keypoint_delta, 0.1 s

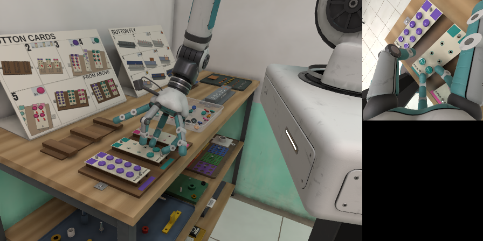R -47 339 599, -35 82 -45, 50 57 65, 60, tips 0 -37 147, 113 -36 129, 22 32 146, -22 31 146, -112 -36 130. Base. Camera 393, 3 41 91, 100 -8 0

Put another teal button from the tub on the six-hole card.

R500498500497496496503503504t500500500i500500500m502504501r498504501l499500499
